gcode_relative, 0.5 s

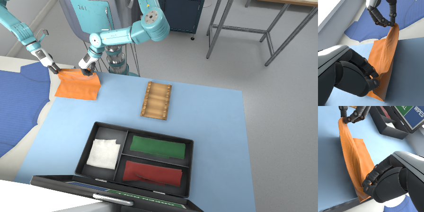R 364 -190 946, -12 5 -99, 75 66 -6, 0, tips 15 44 122, 22 51 124, 4 54 124. L 357 9 960, -12 -5 -99, -70 72 5, 0, tips 15 -44 122, 22 -56 125, 4 -55 124. Base. Camera 894 441 1683, -46 -4 -89, -14 99 3

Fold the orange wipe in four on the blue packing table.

T1 G91 G1 X-6.8 Y1.0 Z-3.5 A0.1 B-1.3 C0.0 S0.0
T2 G91 G1 X-6.8 Y-0.2 Z-3.7 A0.1 B-1.7 C0.1 S0.0
